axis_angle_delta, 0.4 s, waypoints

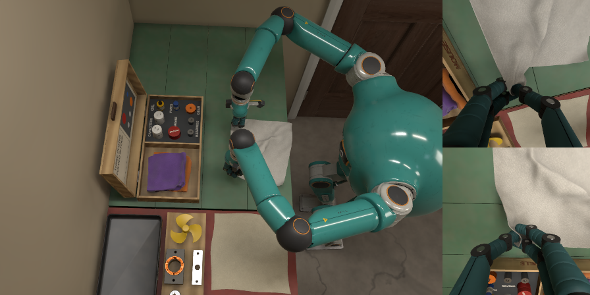R 519 -123 843, 0 0 -100, -7 100 0, 0, tips 0 -4 145, 12 6 148, -12 -2 144. L 522 76 844, 0 0 -100, -94 35 0, 0, tips 0 1 144, 12 -5 147, -12 -1 145. Base. Camera 615 608 2126, -3 -44 -90, -100 -2 4

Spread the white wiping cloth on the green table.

right position: 3.9 -0.1 -3.6; rotation: -0.01 -0.08 -1.00 5.4; thumb: 0.0 3.1 -2.3; index: 0.0 -2.8 -1.7; middle: 0.0 -2.0 -1.3
left position: 3.9 -0.1 -3.5; rotation: -0.01 0.04 -1.00 2.4; thumb: 0.0 -3.0 -2.1; index: 0.0 2.8 -1.8; middle: 0.0 2.3 -1.4
base: 0.0 0.0 0.0
